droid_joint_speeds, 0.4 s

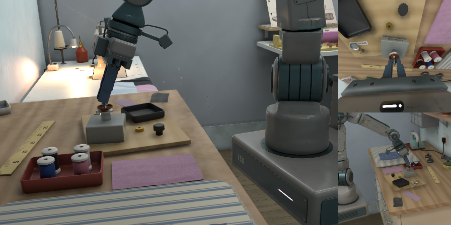R joints 122 -2 116 123 5 34 -7, 500 -33 101, 38 -2 -92, 4 100 0, 11. Torso joints 442. Camera 609 788 310, -27 -91 -30, -95 30 -5

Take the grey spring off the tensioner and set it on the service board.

[-0.13, 0.23, 0.02, -0.10, -0.42, 0.20, 0.40, 0.92, 0.000]
